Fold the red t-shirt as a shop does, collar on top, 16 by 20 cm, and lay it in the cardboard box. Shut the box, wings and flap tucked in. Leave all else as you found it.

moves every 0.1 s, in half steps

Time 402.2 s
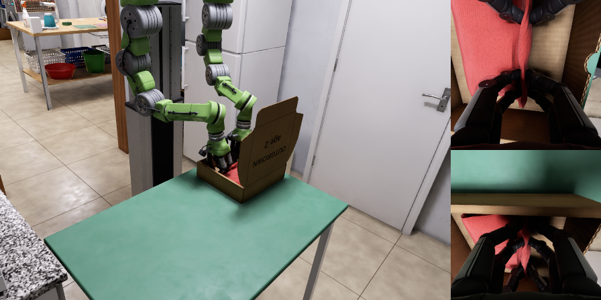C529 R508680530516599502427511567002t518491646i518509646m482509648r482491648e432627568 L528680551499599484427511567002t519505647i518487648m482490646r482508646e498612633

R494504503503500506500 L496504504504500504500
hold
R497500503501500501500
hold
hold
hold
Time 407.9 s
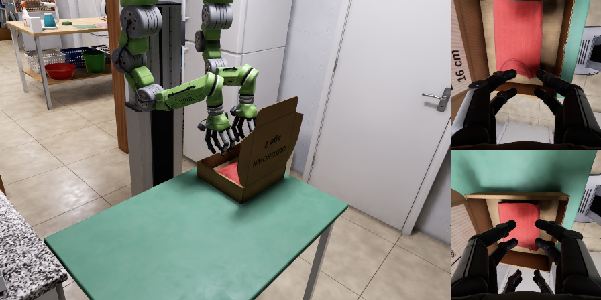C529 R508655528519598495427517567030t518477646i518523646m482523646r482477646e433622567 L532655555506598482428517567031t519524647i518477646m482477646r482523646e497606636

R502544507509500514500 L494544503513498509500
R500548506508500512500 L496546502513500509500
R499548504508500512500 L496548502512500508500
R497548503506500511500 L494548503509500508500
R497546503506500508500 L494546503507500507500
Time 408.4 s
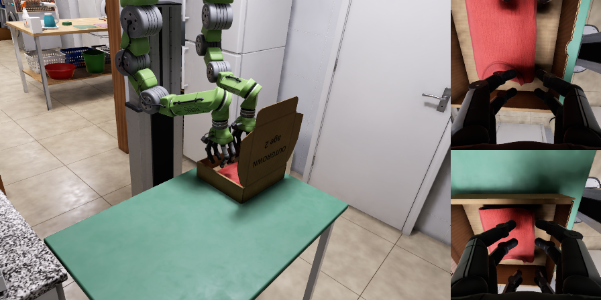C529 R507668529507600503426504567030t518477646i518523646m482523646r482477646e437623565 L530668555498600493427503568031t519524647i518477646m482477646r482523646e499608630

R496544504506500505500 L496544504506500505500
R497540503504500504500 L496542504504500504500
R497538503504500504500 L496538504504500504500
R497532503504500504500 L497532503502500504500
R496526502 L497526503502500504500
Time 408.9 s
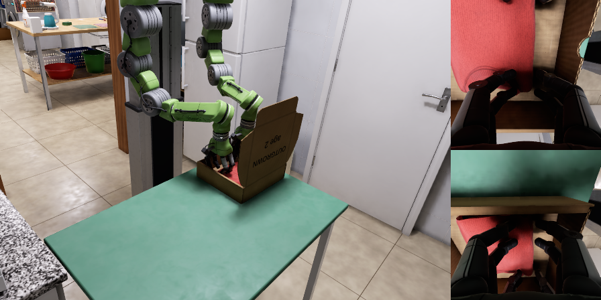C529 R507678530503600507426497567030t518477646i518523646m482523646r482477646e439624564 L530678556494600497427498568031t519524647i518477646m482477646r482523646e501610628

R499514501 L499514501
R499504501500500500500
hold
hold
R499504501 L499504501
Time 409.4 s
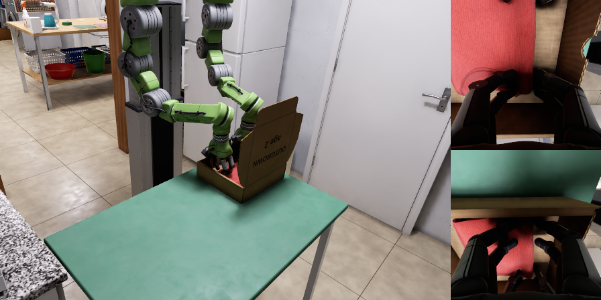C529 R507680530502600507426497567030t518477646i518523646m482523646r482477646e439625564 L530680556493600497427497568031t519524647i518477646m482477646r482523646e501611627

R499510501 L500510503
R500512503 L500512503
R500510503500502500500 L499510501i500500501
Rr500499501 L499506501
R497504503
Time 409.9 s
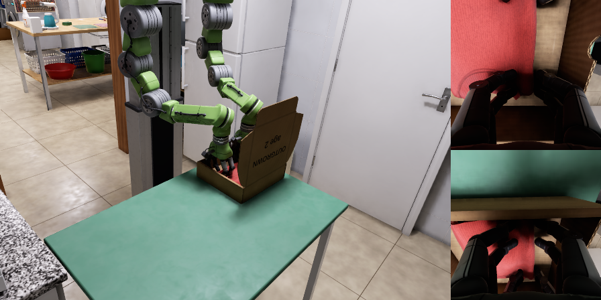C529 R507682530503600507427497568030t518477646i518523646m482523646r482477646e439625564 L530682556493600497427497568030t519524647i518477646m482477646r482523646e501611627

Rt500499501r500498501 Li500499501
Rr500498501
hold
hold
Rt500498500 Li500498501
hold
Rr500497501
Rt501498501
hold
Li500497501
R497502500 L499502501
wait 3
Rt499499500
Rt499500500 Li500498501
R499504501497500500500t500501500i500499500m500499500r500501500 L500502503500500497500t500499500i500501500m500501500r500499500
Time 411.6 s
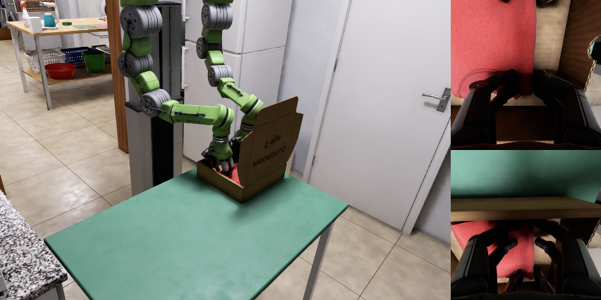C529 R507682530503600507427497568031t518476647i518523646m482523646r482477646e439625564 L530682556493600496427497568031t519524647i518477646m482477646r482523646e501611627

R499504501496500496500t500508498i500490497m500490497r500510497 L500502503497500494500t500494498i500508498m500507498r500492498
R499504501493500493500t500513496i500481494m500481494r500518494 L499502501494500492500t500497500i500502500m500502500r500498500
R497504503491500492500t500516494i500477491m500477491r500522491 L499502501494500489500t500497499i500505499m500505499r500495499
R497504503490500490500t500513495i500482493m500482493r500518493 L499502501492500488500t500492497i500512496m500512496r500488496
R499502501488500489500t500506499i500493498m500492498r500509498 L497502503491500486500t500485495i500520492m500521492r500479492
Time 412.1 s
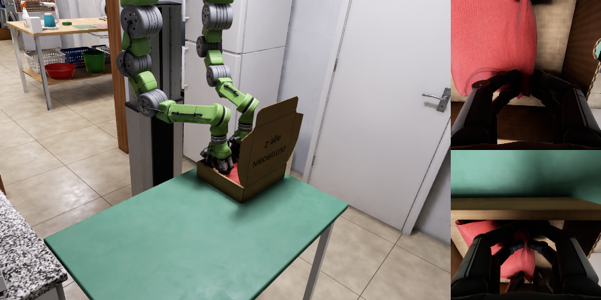C529 R507683529509600500427506568003t518488643i518507641m482509642r482490642e434627567 L530682555501600491427506568018t519518645i518484645m482483645r482516645e499613631

R500502500487500488500t500502500i500498501m500497500r500504500 L499502501488500486500
R499502501488500489500t500500501i500501502m500500501r500501501 L500502500490500488500t500494499i500508498m500508498r500492498
R500502500490500490500t500500501i500502502m500500501r500500501 L500502500491500489500t500498500i500503500m500504500r500497500
R500502500491500492500t500499501i500503501m500502501r500499501 L500500500493500490500t500500501i500501501m500501501r500499501
R501502499494500495500t500499501i500503502m500502502r500498502 L500500500494500492500t500500501i500499502m500500501r500501501
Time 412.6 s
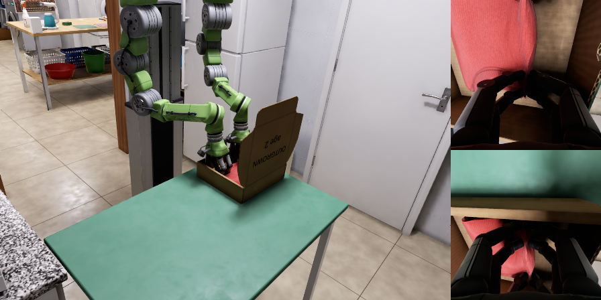C529 R507683529518598490428520566006t518488645i518510644m482511644r482490644e428628570 L530683555511598483428520567004t519512644i518492643m482490644r482509644e496615637

R500502500497500497500m500502502 Lt500501501i500498502m500499501r500501501
R500502500i500502501m500502501r500498501 Li500498502m500498501r500502501
Rt500499501m500501501r500498501 Li500498502
Lt500501501i500497502m500498501r500502502
Rm500501501 Lm500498501r500502501
Rr500498501
R500504500i500501501 L500502500
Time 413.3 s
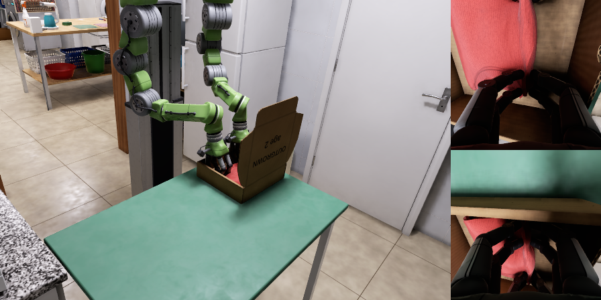C529 R508683529519597489428522566010t518487646i518513646m482514646r482488645e427628571 L531683555513597482429522566008t519514646i518490645m482487646r482513646e495615638

hold
L500504500
R500504500
R500506500
Lr500501501
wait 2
Rt500503499i500495498m500494498r500503499 L501504501t500496499i500503499m500505499r500496499
Rt500508497i500487495m500487495r500511496 Lt500491496i500510496m500512495r500488495
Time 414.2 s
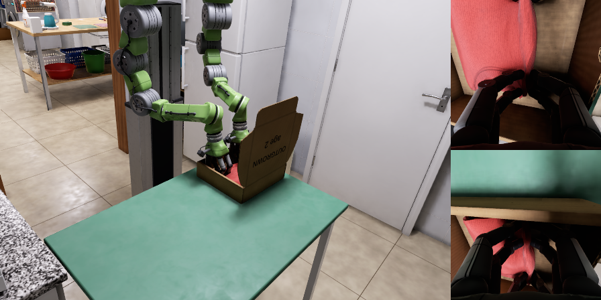C529 R508683529519597489428522566008t518488645i518512646m482513646r482489645e427628571 L531683555513597481429522566006t519513646i518490645m482488646r482511645e495615638

Rt500513494i500480491m500479490r500518492 Lt500485494i500518492m500520491r500480491
Rt500513494i500481491m500480490r500519491 L500504500t500486494i500519491m500519491r500481491
Ri500482491
R497506500r500518492 Lt500487494
hold
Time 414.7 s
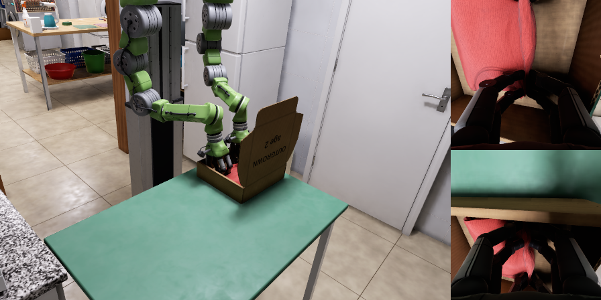C529 R508683529520597489428522566003t519490644i518509645m482511645r482491644e427628570 L531683555513597481429522566002t519510645i518492644m482491645r482509644e495615638

hold
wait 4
R499500501 L500498500
R499492501500500500500 L500490500
R497484500 L500482500
R497480500499500499500 L500478500499498499500t500487494
